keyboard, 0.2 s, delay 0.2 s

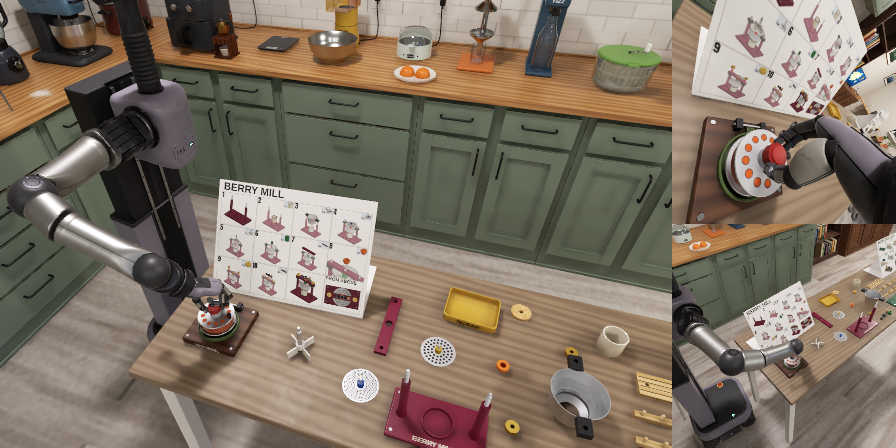R -301 825 689, -1 100 -1, 89 1 46, 24, tips 13 22 104, 21 58 105, 5 58 105, -8 34 52. Base. Camera 921, -1 64 77, 100 1 0

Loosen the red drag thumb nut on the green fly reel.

> q24 x15 ring 0 1 -1
